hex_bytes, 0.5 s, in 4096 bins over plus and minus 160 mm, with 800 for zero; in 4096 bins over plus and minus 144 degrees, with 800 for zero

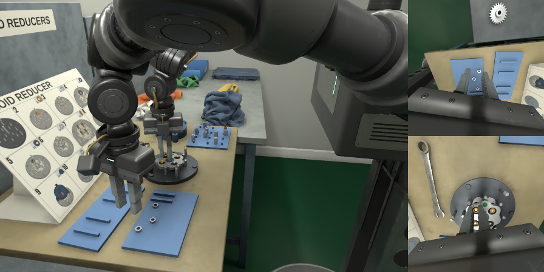R -118 411 746, 0 100 0, 99 0 12, 11. L -142 339 417, 0 100 0, -89 0 46, 26. Base. Camera 1306, 0 43 90, 100 0 0

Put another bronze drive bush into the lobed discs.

7FB7FF8037FE805800C45800800800800800800C30800800800
